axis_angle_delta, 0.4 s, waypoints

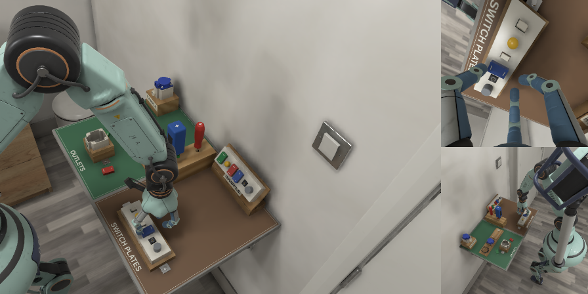R 379 -107 875, 0 0 -100, 99 11 0, 47, tips 0 -60 146, 15 9 147, -15 9 147. Base. Camera 164 -578 1776, 42 53 -74, 86 -49 14

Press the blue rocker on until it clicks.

position: 2.3 0.4 -0.9; rotation: -0.30 0.54 -0.79 0.3; gripper: 4.7; thumb: 0.0 0.0 0.0; index: 0.1 0.1 -0.1; middle: 0.0 0.0 -0.1
base: 0.1 0.0 0.0
